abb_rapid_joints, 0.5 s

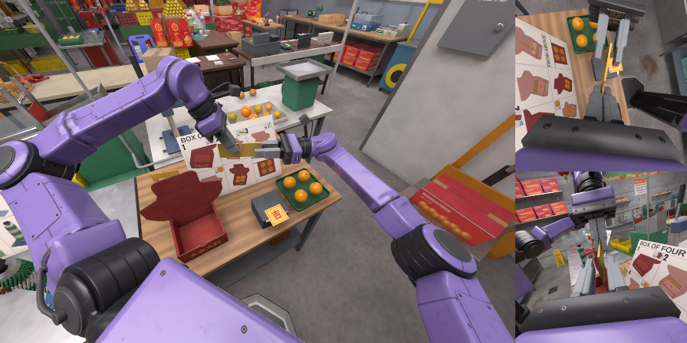R joints 79 -1 101 52 141 83 -109, 475 210 1133, -53 85 2, 85 53 -6, 24. L joints 142 80 61 117 90 99 -50, 438 273 1145, 19 -41 -89, -85 -53 6, 6. Torso joints 762. Base. Head 26 48. Camera 120 37 1476, 60 30 -75, 44 -90 0
T_ROB_R: MoveAbsJ [78.9,-1.0,100.9,51.9,141.1,83.2,-109.4], vmax, fine, tool0;
T_ROB_R: g_MoveTo 23.8;
T_ROB_L: MoveAbsJ [142.4,79.6,60.8,116.6,90.0,99.2,-49.7], vmax, fine, tool0;
T_ROB_L: g_MoveTo 6.1;
Set_torso [761.8];
Set_base [0.0,0.0,0.0];
Set_head [26.4,48.2];

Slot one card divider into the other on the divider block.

T_ROB_R: MoveAbsJ [78.9,-1.4,101.0,52.1,141.2,82.4,-108.9], vmax, fine, tool0;
T_ROB_R: g_MoveTo 0.9;
T_ROB_L: g_MoveTo 0.0;
